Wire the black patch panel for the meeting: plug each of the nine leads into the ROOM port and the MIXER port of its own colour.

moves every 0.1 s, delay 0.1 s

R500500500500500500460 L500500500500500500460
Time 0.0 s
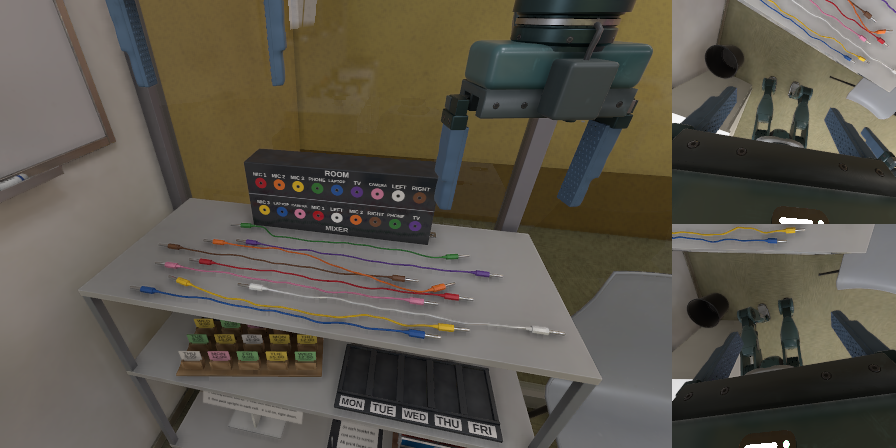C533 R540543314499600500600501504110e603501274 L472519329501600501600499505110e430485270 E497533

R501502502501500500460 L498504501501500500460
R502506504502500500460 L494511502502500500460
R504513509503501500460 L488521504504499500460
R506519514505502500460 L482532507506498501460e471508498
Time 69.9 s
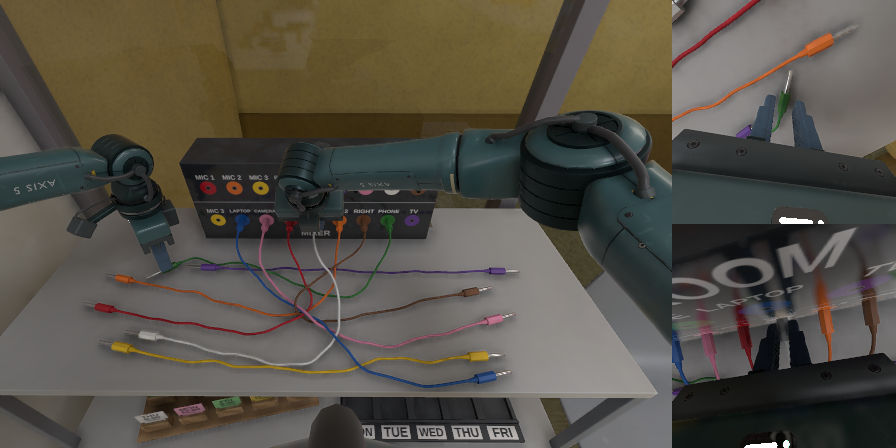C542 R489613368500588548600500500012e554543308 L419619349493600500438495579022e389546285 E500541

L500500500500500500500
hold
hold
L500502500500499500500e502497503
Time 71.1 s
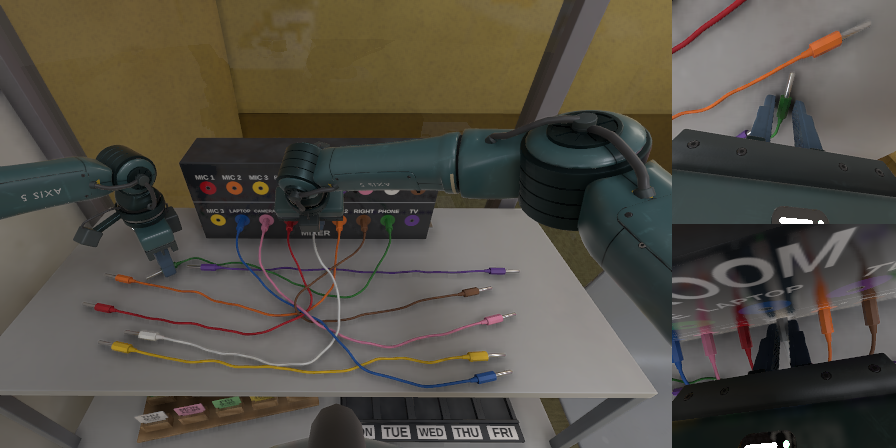C542 R489613368500588548600500500012e554543308 L419623350493600501437495578022e389547286 E500541

L500505500
L500505500
R500500500 L500500500
hold
hold
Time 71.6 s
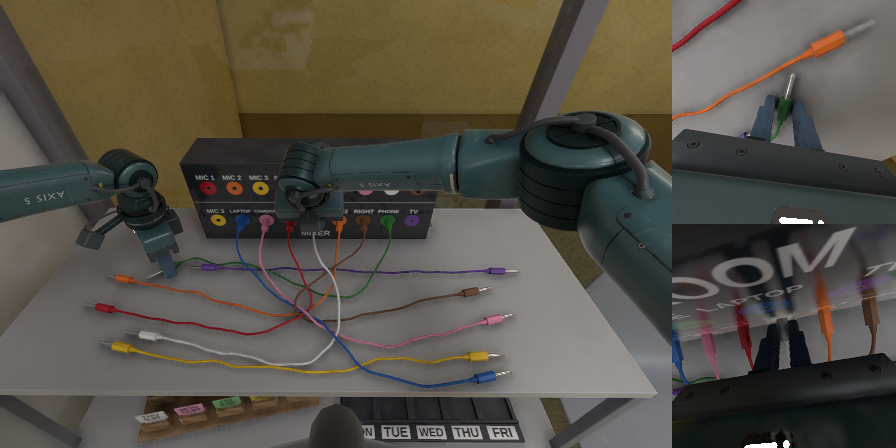C542 R489613368500588548600500500012e553543308 L419625350493600501437495578022e389548286 E500541

hold
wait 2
L500500495496499505495
L501499489491499509500
L502499487489500511500
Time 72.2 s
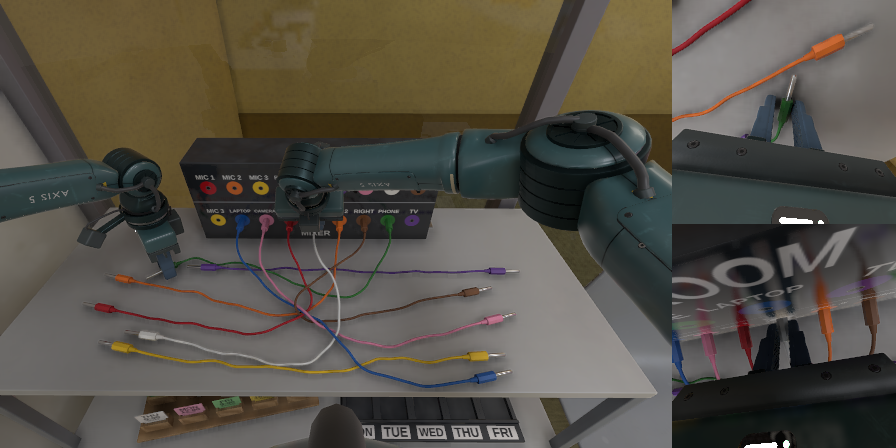C542 R489613368500588548600500500012e554543308 L419624348489599497437495577018e390547287 E500541

L501499488489500511500
L501498488489499511500
L501498488489499511500
L501498491489500511500
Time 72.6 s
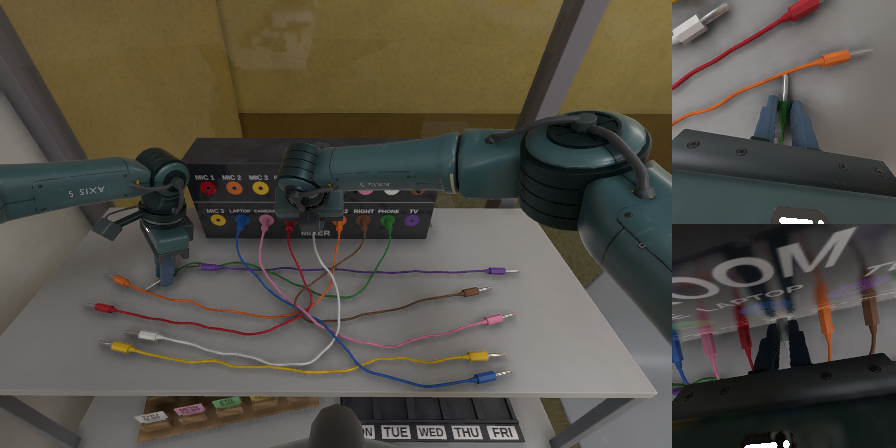C542 R489613368500588548600500500012e553543308 L420624343473594481437498577017e397547293 E500541

L501499495490500510500
L501500498494500506500
L500501499
L500501499
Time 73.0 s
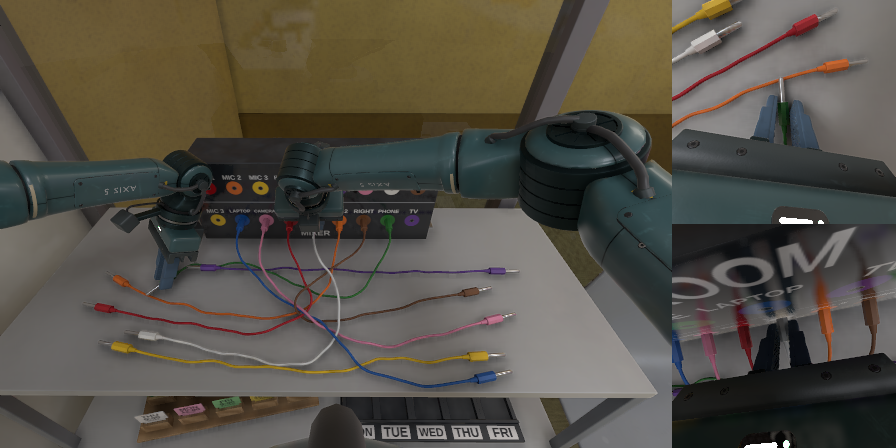C542 R489613368500588548600500500012e553543308 L420624341463588470437500577018e404548297 E500541

hold
hold
hold
L504500504499500500503
